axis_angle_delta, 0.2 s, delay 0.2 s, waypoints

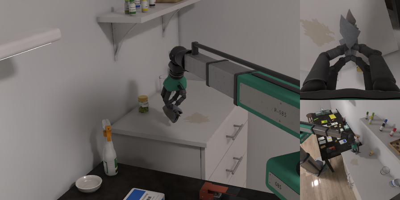R 105 -876 957, 2 -36 -93, 100 6 0, 1, tips 18 -7 144, 18 10 144, -18 6 147, -18 -3 146. Camera 689 658 1579, -28 -89 -34, -95 32 -6

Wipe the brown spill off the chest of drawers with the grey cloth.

position: 0.0 0.0 2.6; rotation: 1.00 0.07 0.02 0.9; gripper: 0.0; thumb: 0.0 2.6 -1.6; index: 0.0 -3.7 -2.6; middle: 0.0 -4.4 -3.6; ring: 0.0 4.2 -3.4
